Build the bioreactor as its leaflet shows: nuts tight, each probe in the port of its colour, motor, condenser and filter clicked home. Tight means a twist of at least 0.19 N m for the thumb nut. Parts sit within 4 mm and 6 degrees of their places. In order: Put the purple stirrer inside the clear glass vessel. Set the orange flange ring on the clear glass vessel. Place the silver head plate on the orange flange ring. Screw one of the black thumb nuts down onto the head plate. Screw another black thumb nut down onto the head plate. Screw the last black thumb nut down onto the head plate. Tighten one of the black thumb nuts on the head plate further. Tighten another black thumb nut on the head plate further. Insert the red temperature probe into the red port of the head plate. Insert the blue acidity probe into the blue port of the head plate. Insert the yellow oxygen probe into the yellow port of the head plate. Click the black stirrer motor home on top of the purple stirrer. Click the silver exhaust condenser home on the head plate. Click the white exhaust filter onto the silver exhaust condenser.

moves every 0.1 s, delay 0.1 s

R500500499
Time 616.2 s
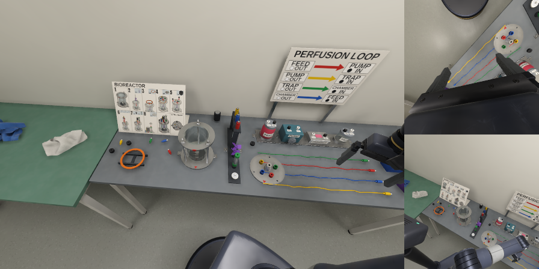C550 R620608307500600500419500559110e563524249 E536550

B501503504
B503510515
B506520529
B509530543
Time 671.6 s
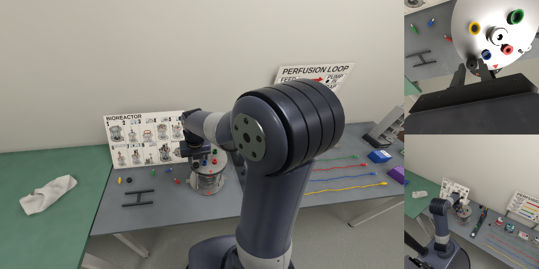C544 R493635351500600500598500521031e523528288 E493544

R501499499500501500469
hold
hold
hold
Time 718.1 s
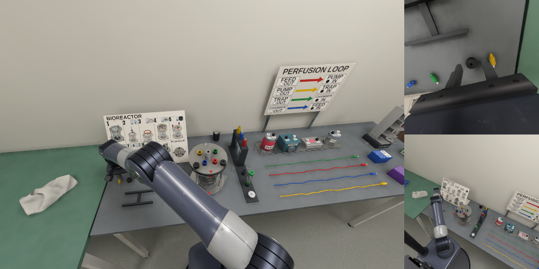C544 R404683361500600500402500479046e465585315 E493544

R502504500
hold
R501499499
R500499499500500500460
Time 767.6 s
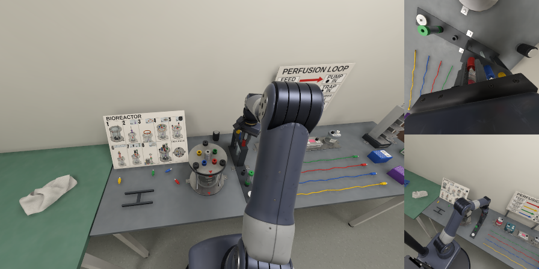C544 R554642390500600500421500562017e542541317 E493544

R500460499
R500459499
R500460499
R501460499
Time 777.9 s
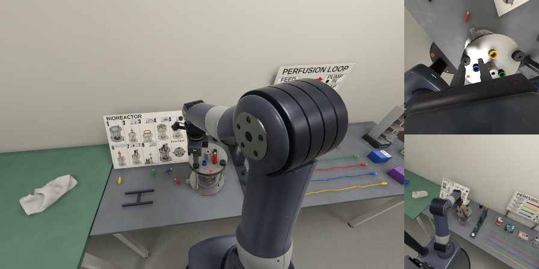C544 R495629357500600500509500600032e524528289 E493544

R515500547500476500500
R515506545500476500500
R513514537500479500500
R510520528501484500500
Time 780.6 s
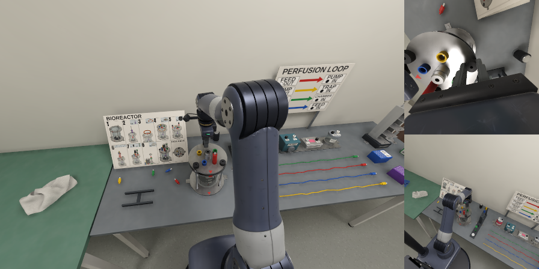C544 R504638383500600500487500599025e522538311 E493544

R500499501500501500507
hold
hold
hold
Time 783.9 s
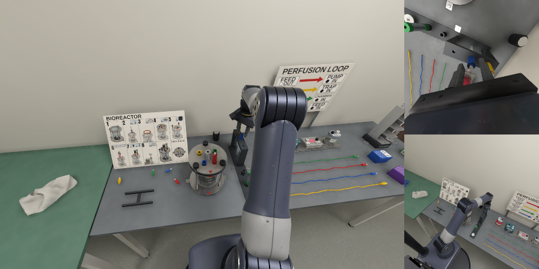C544 R552643403500600499427500569036e542549326 E493544

hold
hold
R500499499500500500464
hold
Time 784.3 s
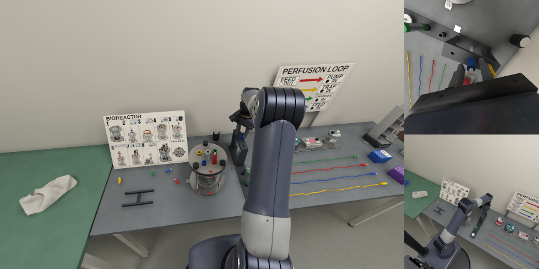C544 R552644403500600499427500569035e542549326 E493544

hold
hold
hold
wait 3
R500487499
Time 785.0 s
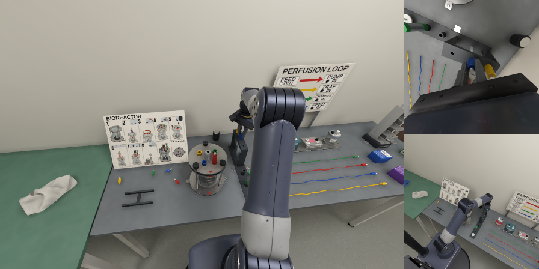C544 R552644403500600499427500568017e542549326 E493544

R500474499
R500464498
R501459499
R501459499
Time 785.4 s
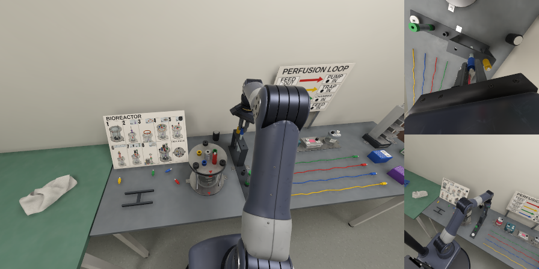C544 R552632403500600499427500568017e542546323 E493544

R500459499
R500460499
R500463499
R501471499
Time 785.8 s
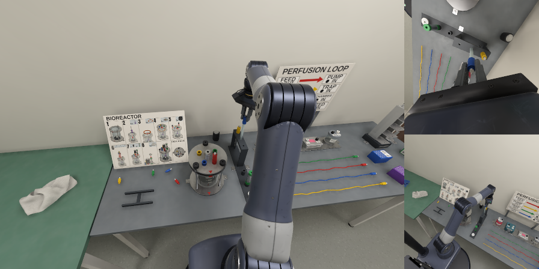C544 R552615403500600499427500568017e541543320 E493544

R500480499
R500489499
hold
hold
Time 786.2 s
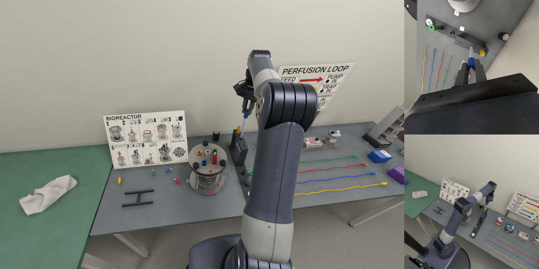C544 R552607403500600499427500569017e541542319 E493544

hold
R494491493
R487482486
R478475477
R471473470
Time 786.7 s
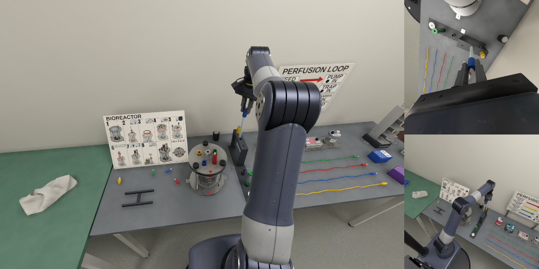C544 R548602399500600499427500569017e540540316 E493544

R467474466
R465475464500500500500
R464477464
R463479463500500500500
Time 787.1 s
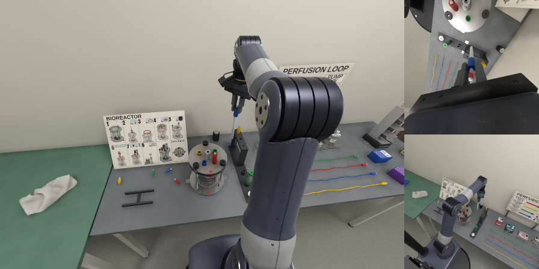C544 R531590383500600500427500568017e533530298 E493544

R463483462
R463486462
R463491463
R463498463500500500500
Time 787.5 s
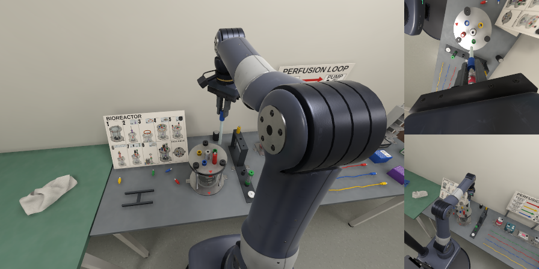C544 R517585369501600500427500569017e531527287 E493544

R467509467
R474518473
R484521484500500501500
R493519493
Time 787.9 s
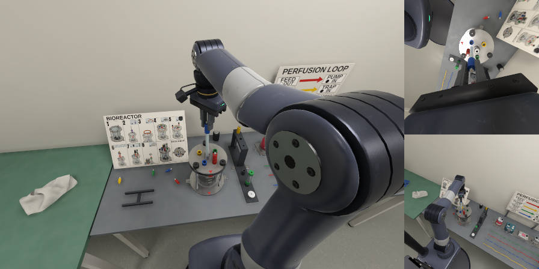C544 R503590356501600500427500568017e531525276 E493544

R498514498
R500508499
R501503500
hold
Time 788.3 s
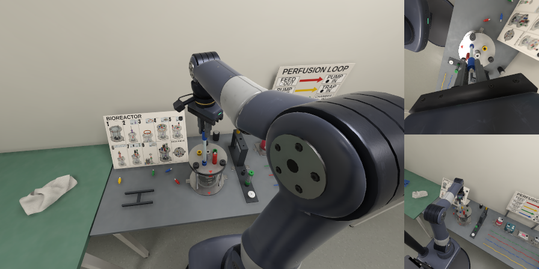C544 R502595355500600500427500569017e531525275 E493544

hold
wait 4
R500504500
R500509500
R501515500
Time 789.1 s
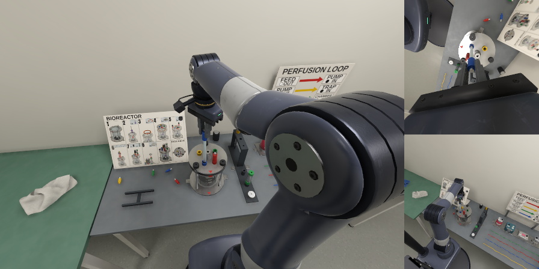C544 R502596355500600500427500568017e530525276 E493544

R501521500
R501527500
R501530500
R501531500
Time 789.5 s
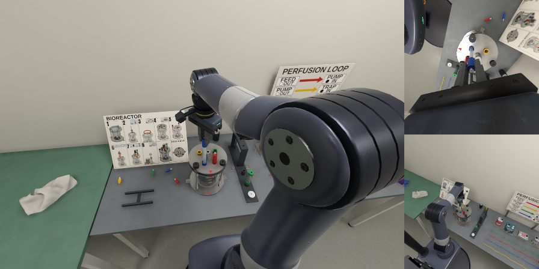C544 R502608355500600500427500568017e529525278 E493544

R501532500
R500532499
R500530499
R501525500
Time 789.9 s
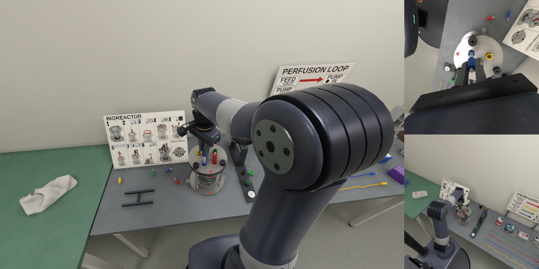C544 R502621355500600500427500569017e528526282 E493544

R501520500
R501515500
R500511500
R500506500
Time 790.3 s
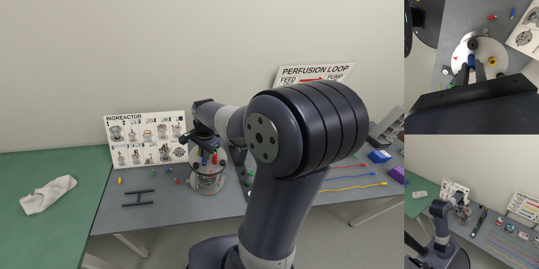C544 R502629355500600500427500568017e527527286 E493544

hold
hold
R500501500500500501511
hold
hold
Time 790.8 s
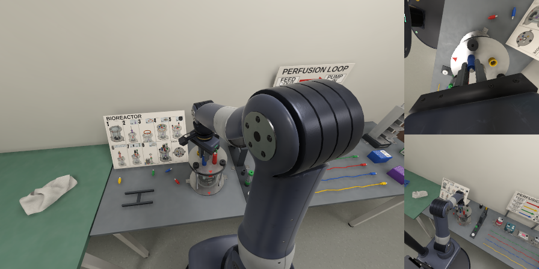C544 R502630355500600500427500569018e526527287 E493544

R501499499500500500500
hold
hold
hold
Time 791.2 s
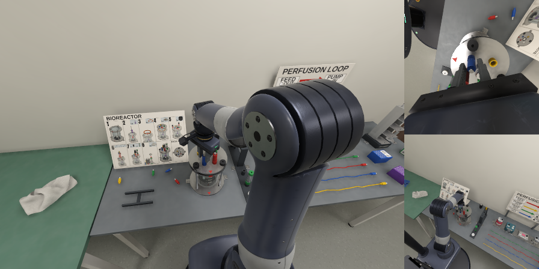C544 R502630355500600500427500568028e526527287 E493544

R501489500
R501477501500500500508
R503472503500499500500
R507475507500498500500
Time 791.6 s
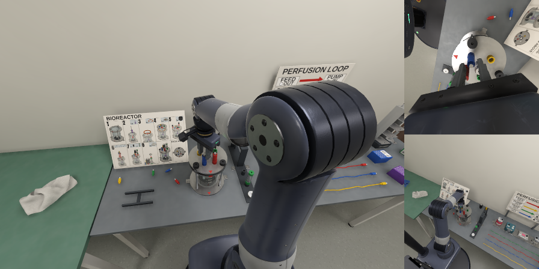C544 R502624356500600500427500568034e527527285 E493544

R516482518500494500500
R524490529500489500500
R529497536500485500500
R531502538500483500500
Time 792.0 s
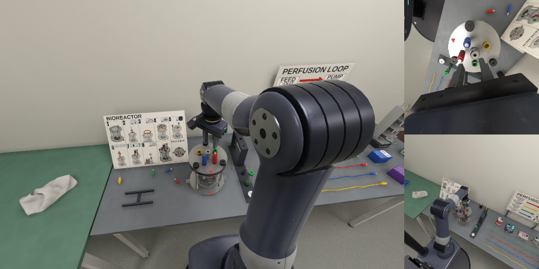C544 R510617365500600500419500559036e529527287 E493544

R532505539500483500500
R532508539500482499500
R531509538500482499500
R531510539501482500500
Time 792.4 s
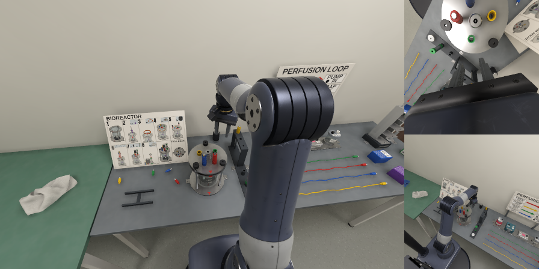C544 R524620382500600499407500535036e530532301 E493544

R531511538501483500500
R531512537501483500500
R530513537500482500500
R529513536500483500500
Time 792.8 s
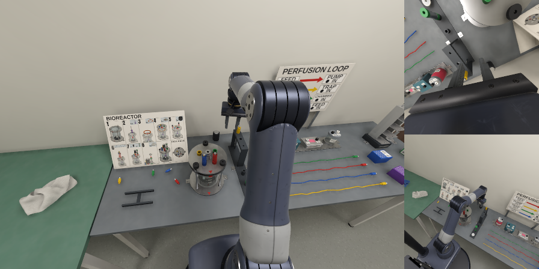C544 R537625399500600500400500510036e535540316 E493544

R526513532501486499500
R523511527501489499500
R517508520501493500500
R511507513
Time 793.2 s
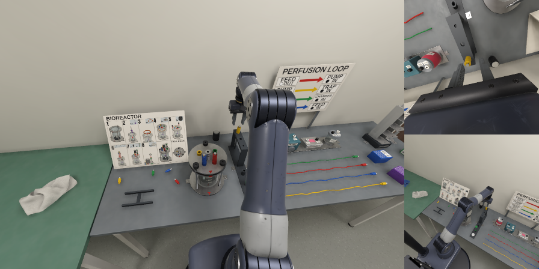C544 R548631412500600500401500490036e539551329 E493544

R506505507500499500500
R503503503
hold
R501499500501500500500
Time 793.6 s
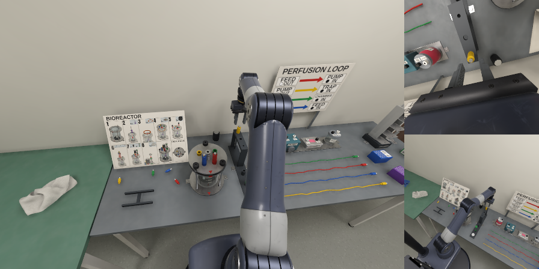C544 R550633415500600499401500488036e541556333 E493544

hold
R500499499
hold
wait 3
R501511497
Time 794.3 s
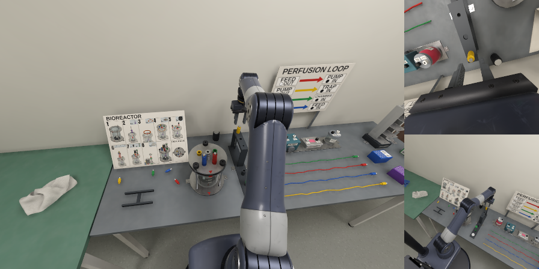C544 R551633416500600500401500488036e541556333 E493544

R501522495
R501524496
R500519498
R500511498
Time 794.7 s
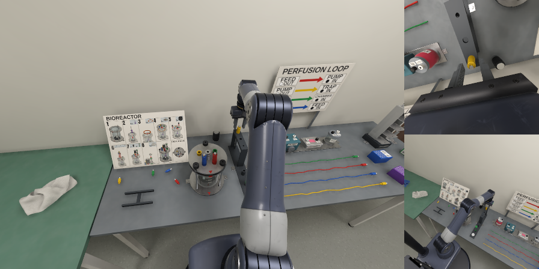C544 R551643415500600500401500488036e541557334 E493544

hold
hold
R500499500500500500464
hold
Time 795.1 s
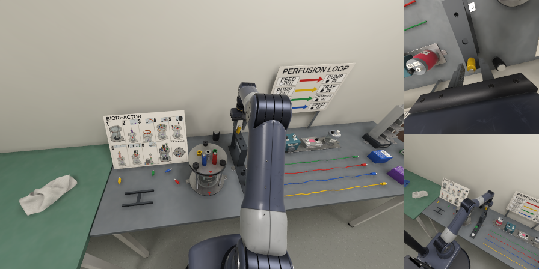C544 R551644414500600500401500488035e541557334 E493544

R500499499
hold
hold
hold
hold
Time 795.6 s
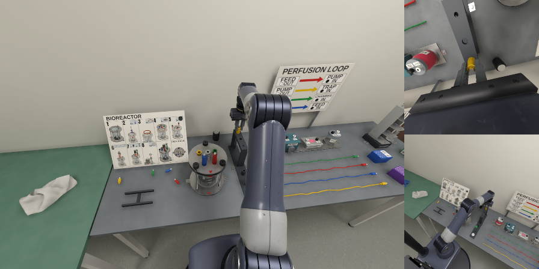C544 R551644415500600500401500488018e541557334 E493544

hold
R500486499
R500473499
R500464499
R501461499
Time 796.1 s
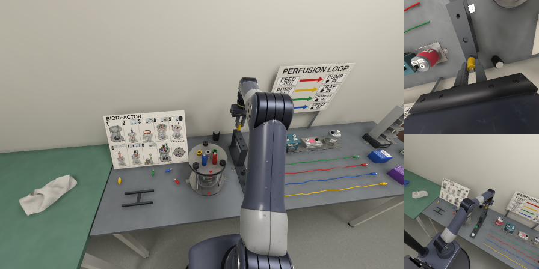C544 R551636415500600500401500488018e541556333 E493544

R501459499
R500458499
R500459498
R500463498
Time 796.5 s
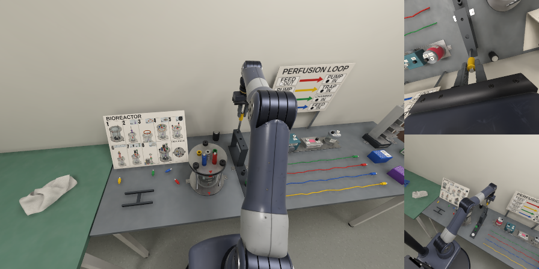C544 R551618415500600500401500488018e541553330 E493544

R500471499
R500479499
R500490499
hold
